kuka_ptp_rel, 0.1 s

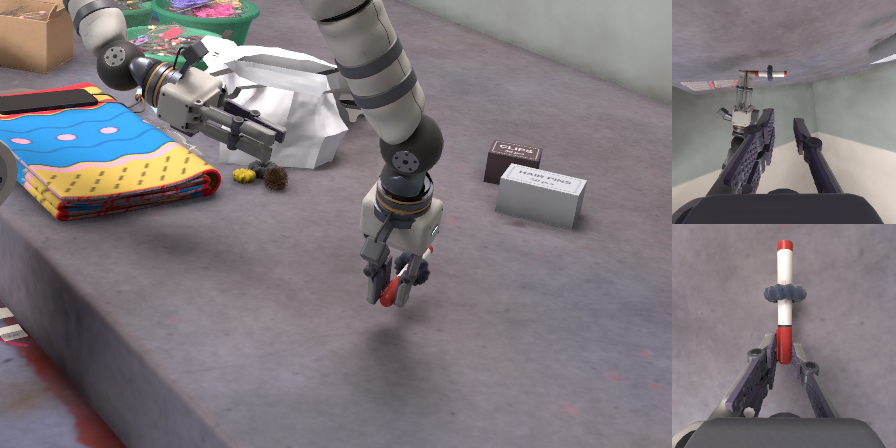R joints 146 32 6 67 20 -28 -76, 590 -362 64, 23 25 -94, 48 -87 -12, 19. L joints 123 17 55 92 122 -34 -48, 561 -112 177, 50 -83 -22, 86 48 14, 24. Torso joints 13. Camera -227 -1253 682, 57 71 -41, 80 -59 10

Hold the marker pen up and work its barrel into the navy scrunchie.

R: PTP_REL {A1 -1.71, A2 -0.19, A3 0.67, A4 -1.35, A5 0.05, A6 1.26, A7 -0.29}
R: GRIP(0.1)
